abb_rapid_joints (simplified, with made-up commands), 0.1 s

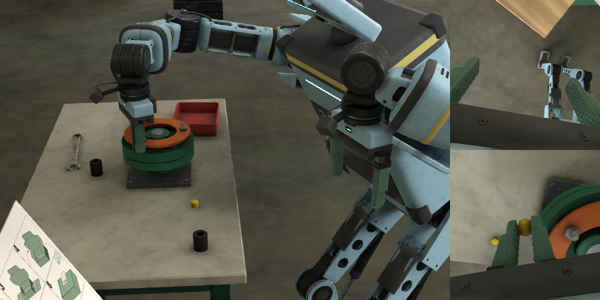R joints 132 27 -94 80 101 -94 53, 579 -149 140, -1 -1 -100, 1 -100 1, 17. L joints 154 78 -90 118 -66 115 -134, 362 393 250, 0 0 -100, 0 -100 0, 110. Torso joints 378. Base. Camera 993 1224 817, -38 -82 -44, -90 43 -2
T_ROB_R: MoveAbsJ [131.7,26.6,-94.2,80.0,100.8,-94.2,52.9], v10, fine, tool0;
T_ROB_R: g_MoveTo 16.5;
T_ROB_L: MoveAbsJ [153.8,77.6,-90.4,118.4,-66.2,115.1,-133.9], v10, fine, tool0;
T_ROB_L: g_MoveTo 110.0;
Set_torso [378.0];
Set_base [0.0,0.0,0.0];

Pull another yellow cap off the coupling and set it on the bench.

T_ROB_R: MoveAbsJ [129.6,21.4,-96.8,75.3,99.7,-89.9,53.1], v300, fine, tool0;
T_ROB_R: g_MoveTo 0.0;
T_ROB_L: MoveAbsJ [154.5,77.3,-89.9,117.9,-65.6,115.7,-133.7], v30, fine, tool0;
Set_torso [373.2];
